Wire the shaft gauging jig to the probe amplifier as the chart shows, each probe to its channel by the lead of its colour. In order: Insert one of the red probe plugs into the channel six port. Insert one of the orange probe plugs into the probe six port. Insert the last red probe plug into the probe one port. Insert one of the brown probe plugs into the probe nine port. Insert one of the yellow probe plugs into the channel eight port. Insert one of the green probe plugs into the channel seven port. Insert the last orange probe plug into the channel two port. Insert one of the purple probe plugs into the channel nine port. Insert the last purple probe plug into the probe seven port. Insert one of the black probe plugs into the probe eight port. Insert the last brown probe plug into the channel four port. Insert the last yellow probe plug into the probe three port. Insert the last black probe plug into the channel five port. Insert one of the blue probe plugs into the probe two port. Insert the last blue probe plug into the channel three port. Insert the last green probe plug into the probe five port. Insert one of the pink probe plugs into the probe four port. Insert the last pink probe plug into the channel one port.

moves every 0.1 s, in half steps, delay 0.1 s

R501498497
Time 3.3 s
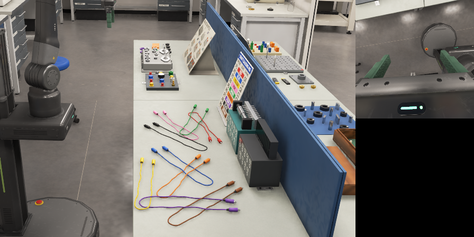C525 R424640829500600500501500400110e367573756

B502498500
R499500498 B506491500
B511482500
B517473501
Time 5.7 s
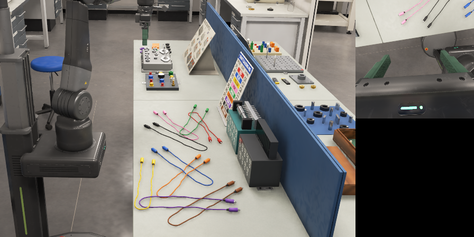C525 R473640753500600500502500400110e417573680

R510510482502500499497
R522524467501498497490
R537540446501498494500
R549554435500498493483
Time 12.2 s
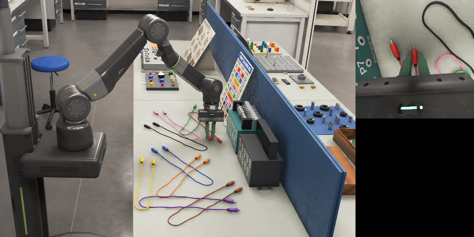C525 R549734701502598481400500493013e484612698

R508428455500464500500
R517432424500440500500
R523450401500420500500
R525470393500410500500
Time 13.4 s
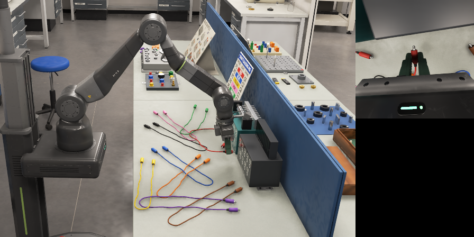C525 R564725650517598502505501400013e485604664

R513520502
R504508500
R500502500
hold
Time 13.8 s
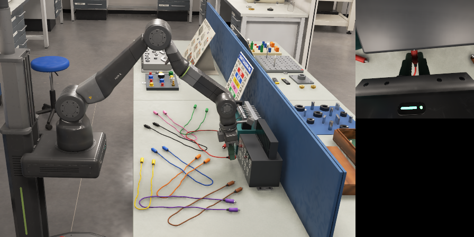C525 R567729650518598502508500400013e489609663

hold
hold
hold
R498496501
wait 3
R500500500
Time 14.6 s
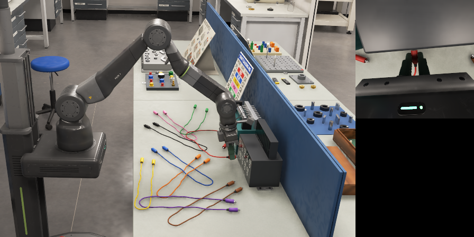C525 R567729650518598502508500400013e489609663

R506500501499498498500
R508500502
R508498502
R510498501
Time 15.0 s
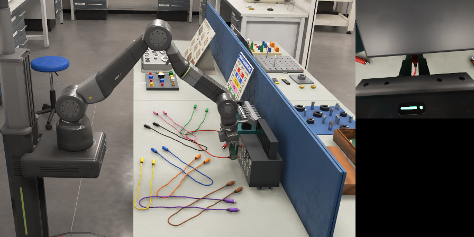C525 R569729650519598502509500400013e490610664

R510498501
R513498502
R514498503
R515498502
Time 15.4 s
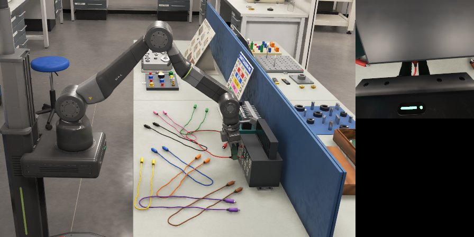C525 R570729650518598502509500400013e491611664

R515498502
R515498502
R510498501
R501498502
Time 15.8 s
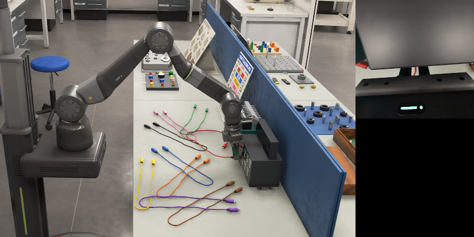C525 R572729650517598502509500400013e492612664

R498498501
R496498500
R494498501
hold
